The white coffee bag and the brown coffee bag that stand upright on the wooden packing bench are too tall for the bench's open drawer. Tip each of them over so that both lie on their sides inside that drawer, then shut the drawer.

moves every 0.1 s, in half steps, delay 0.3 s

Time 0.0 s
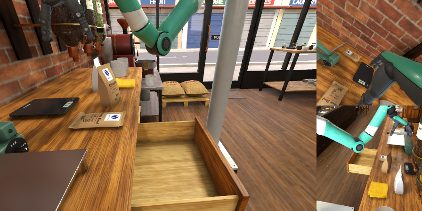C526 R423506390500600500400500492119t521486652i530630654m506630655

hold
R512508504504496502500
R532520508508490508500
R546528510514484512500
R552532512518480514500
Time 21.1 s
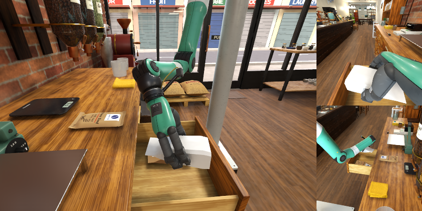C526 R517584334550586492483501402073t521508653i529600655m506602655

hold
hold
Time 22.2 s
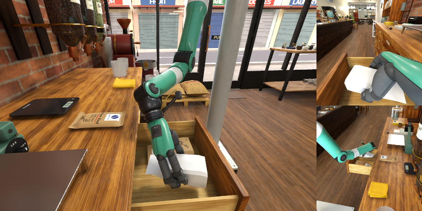C526 R516603334549586491482500402073t521508653i529600655m506602655

R500524500
R500518500t503514500
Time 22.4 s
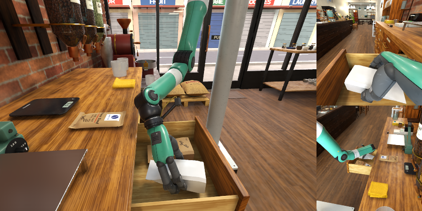C526 R516608334549586491482500402073t521508653i529600655m506602655

R500516500t502511500i500492499m500497499
R500510500t500504500i500497500m500499500
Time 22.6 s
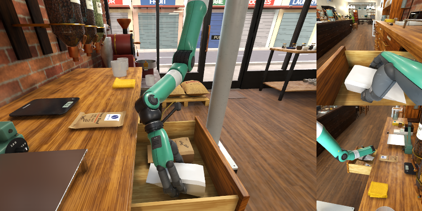C526 R516611334549587491482500402073t521508653i529600655m506602655

Rt499500500i500501500m500501500
Rt499499500i500501500m500502500
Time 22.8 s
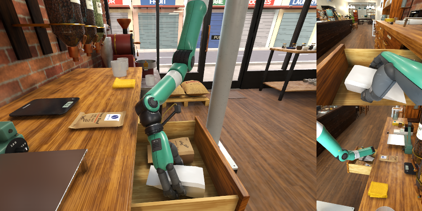C526 R516614334549587491482500402073t522508653i529600655m506602655

Rt500499500i500502500m500502500
Rt500499500i500502500m500502500
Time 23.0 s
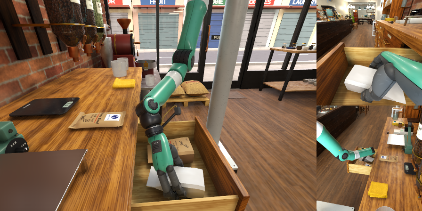C526 R516615334549587491482500402075t522506653i530601655m506602655

Rt500496500i500507500m500507500
Rt501490500i500515500m500515500
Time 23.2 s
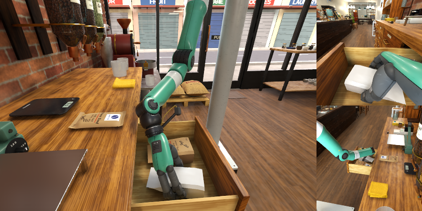C526 R516614334549587491482500402078t521505653i530603655m506604655

Rt501485499i500518499m500517499
Rt500487499i500514500m500514500
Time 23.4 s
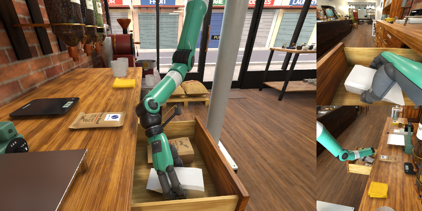C526 R516614334549587491482500402081t521503653i530605655m506605655

Rt500495500i500507500m500507500
Rt500502501
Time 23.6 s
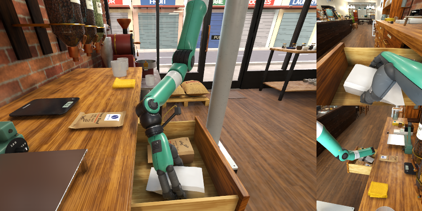C526 R516614334549587491482500402098t521497653i530615655m506615655

hold
hold
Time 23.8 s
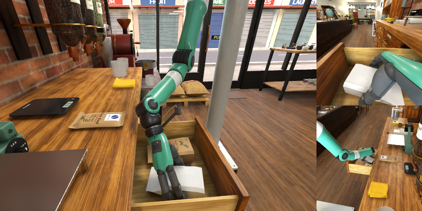C526 R516614334549587491482500402117t521487652i530625655m506624655

R498472500
R496442502498500504500
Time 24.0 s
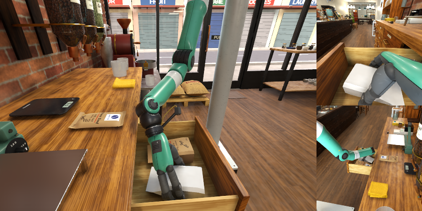C526 R516614334549587491482500402115t521490653i530625655m506625655

R498420502496498516500
R506414502492496526500t500497499i500503499m500504499
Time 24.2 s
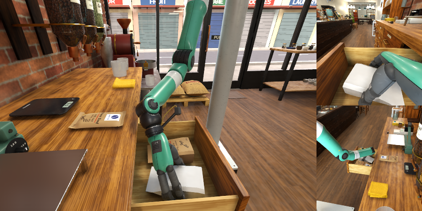C526 R516614334549587491482500402114t522491653i530625655m506625655

R516414502490494530500t500495499i500505499m500505500
R528424502490494532500
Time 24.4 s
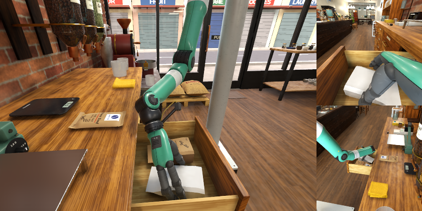C526 R515606334546588490482498402114t522491653i530625655m506625655

R544434502490496532500m500502500
R556446503492496534500
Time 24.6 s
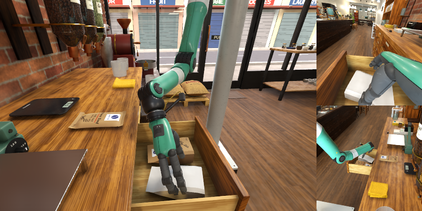C526 R516596334536592487484493402117t522489653i530627654m506627654

R564456505494496534500
R568462507496498534500
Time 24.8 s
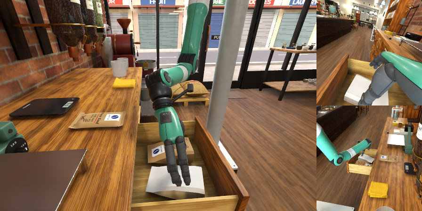C526 R519589334525596484487487402119t521486652i530630653m506630655

R572466509498498534500
R576472509502496536500
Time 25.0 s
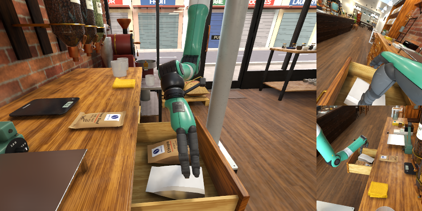C526 R525583335512598482490483402119t521486652i530630653m506630655

R580482511506496534500
R582494513508496534500
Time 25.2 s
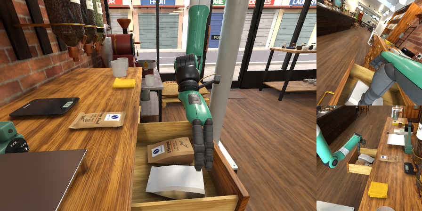C526 R532579336499598480493480402119t521486652i530630653m506630654

R582514517510496534500
R582536519514496532500
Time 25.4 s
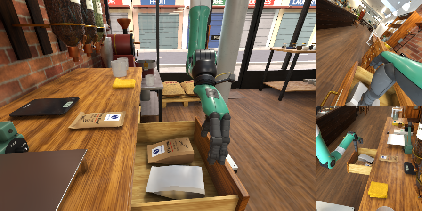C526 R540576337486597482497481402119t521486652i530630653m506630654

R574558519516494530500
R562572517516494526500
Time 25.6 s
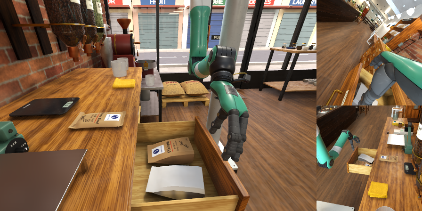C526 R549576339474595484501484401119t521486652i530630653m506630654

R544576514514494520500
R526572512510496512500
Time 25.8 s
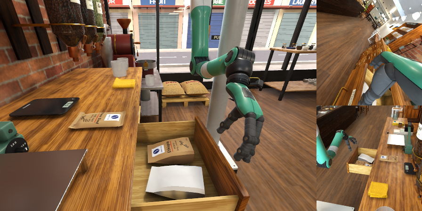C526 R557581341462592489504490401119t521486652i530630653m506630654

R504562508504498506500
R488548504
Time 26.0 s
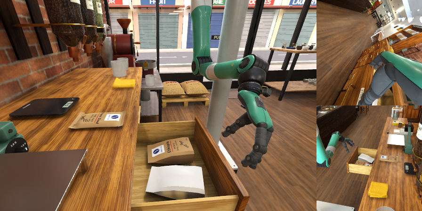C526 R563589343454588494506496400119t521486652i530630653m506630654

R488526502
hold
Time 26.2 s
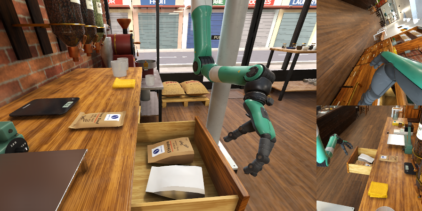C526 R564598344449586496507500400119t521486652i530630653m506630654

hold
hold
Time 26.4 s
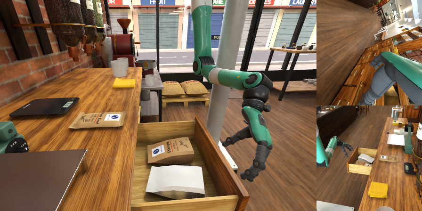C526 R563602345450586496508500400119t521486652i530630653m506630654

R488500498
R474500496500500504500
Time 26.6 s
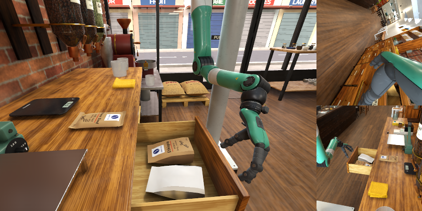C526 R563602345450586496508500400119t521486652i530630653m506630654

R462502496500500506500
R456502496500500508500
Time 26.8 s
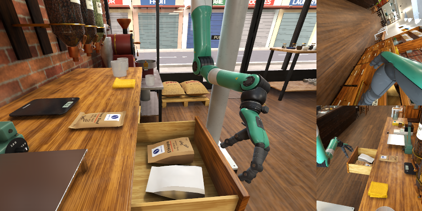C526 R562602344450586496508500400119t521486652i530630653m506630654

R442502497498500510500
R422504497500502512500
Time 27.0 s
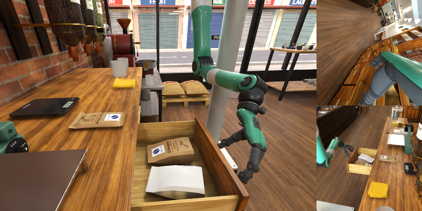C526 R558602344448585496508500400119t521486652i530630653m506630654

R404506493500504514500m496501501
R396506493498504516500
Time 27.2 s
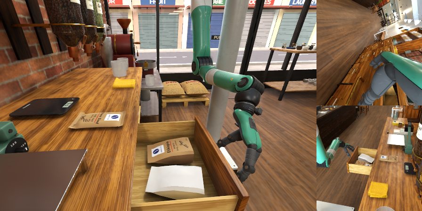C526 R553602343445583494510499400119t521486652i530630653m511629654

R392506493498506516500m495502501
R390506493500506518500m492502500
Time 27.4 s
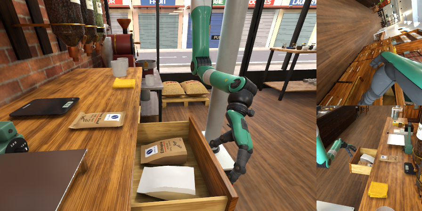C526 R544602343441581494510500401119t521486652i530630653m511629654

R390506491500506518500m494502500
R392504491498506516500m493503500
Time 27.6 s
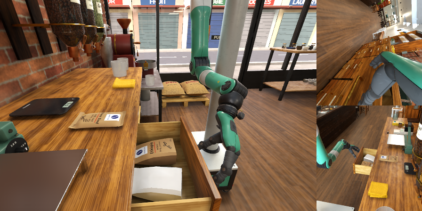C526 R530602342436576493511499401119t521486652i530630653m511629654

R392504491498506516500m493502500
R392502491498506516500m492503500
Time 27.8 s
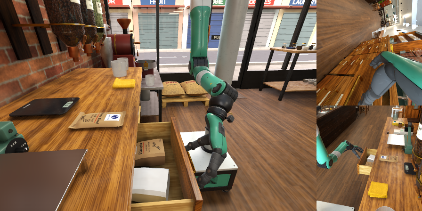C526 R522603341432573493511500401119t521486652i530630653m509629654

R398500491498506514500m491503500
R406498493
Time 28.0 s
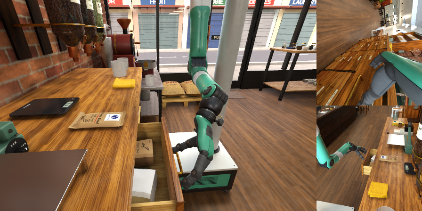C526 R511603340428569492511500401119t521486652i530630653m509629654

R420496493498506504500m491503500
R432494493m492502501
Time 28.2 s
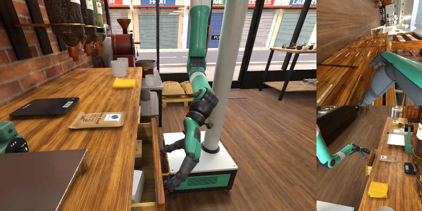C526 R500604339425566492511500401119t521486652i530630653m508630654

R444494493498506502500
R452494494
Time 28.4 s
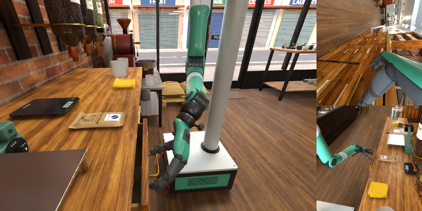C526 R492604339424565492511501401119t521486652i530630653m506631654

R462494496
R468494496
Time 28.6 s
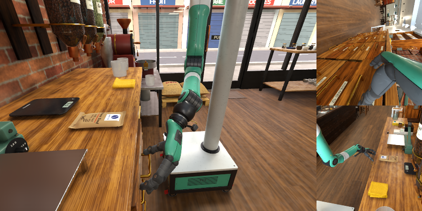C526 R486604338424565492511501401119t521486652i530630653m505630655

R472494496m495502499
R476494496
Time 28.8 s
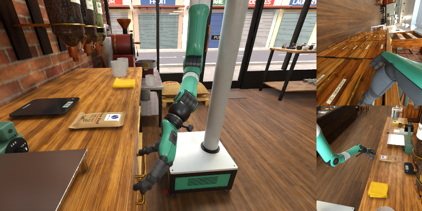C526 R483604338424564492511501401119t521486652i530630653m505631655

R478494498
hold
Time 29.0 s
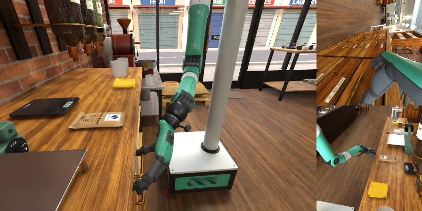C526 R482604338424564492511501401119t521486652i530630653m506630654

hold
hold
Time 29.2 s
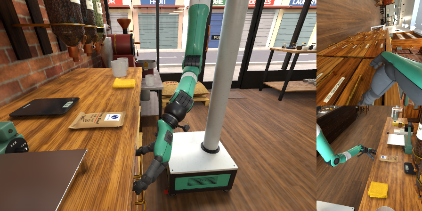C526 R481604338424564491512500401119t521486652i530630653m507630654

R510486498m492502501
R536476502
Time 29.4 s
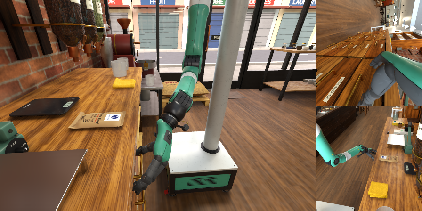C526 R481604338424564491512500401119t521486652i530630653m507631654

R562472503m497499500
R576472505m504498500
R576472505m506498500
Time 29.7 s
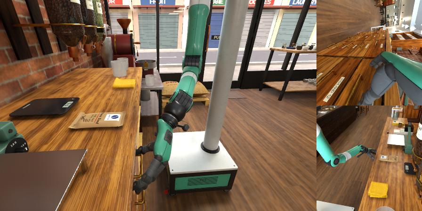C526 R483602338424564492511500401119t521486652i530630653m501633654

R568476505
R556480503
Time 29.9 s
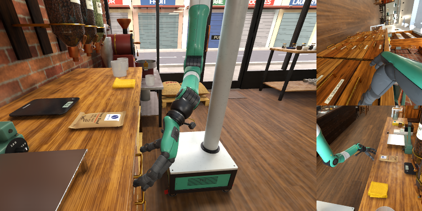C526 R491599339424564493509500400119t521486652i530630653m500632655

R544484504
R526492504
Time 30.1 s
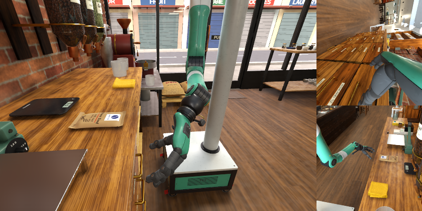C526 R499596339424564493508500400119t522486652i530630653m504631655

hold
R500500500
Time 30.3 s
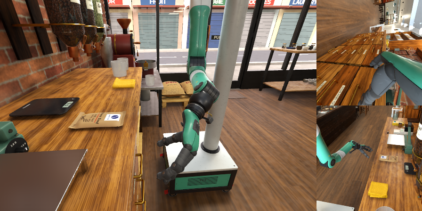C526 R505594340424564493508500400119t522486652i530630653m505631655

hold
hold
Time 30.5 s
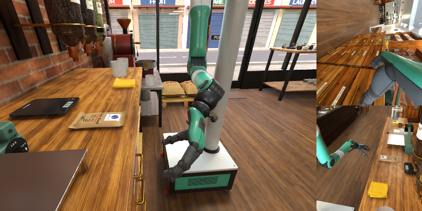C526 R507593340424564494508500400119t522486652i530630653m505631655

hold
hold
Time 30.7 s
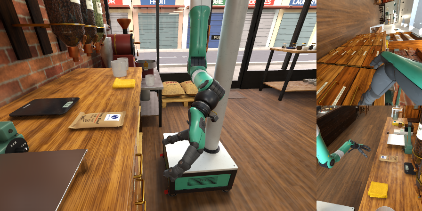C526 R507593340424564494508500400119t522486652i530630653m505631655

hold
hold
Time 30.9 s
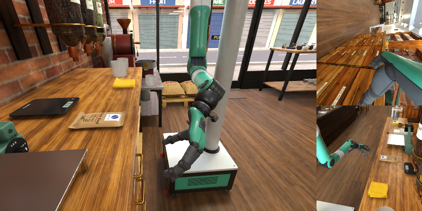C526 R507593340424564494508500400119t522486652i530630653m505631655

hold
hold
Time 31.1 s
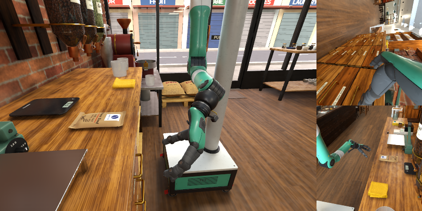C526 R507593340424564494508500400119t522486652i530630653m505631655

hold
hold
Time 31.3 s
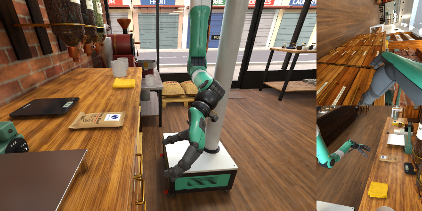C526 R507593340424564494508500400119t522486652i530630653m505631655

done
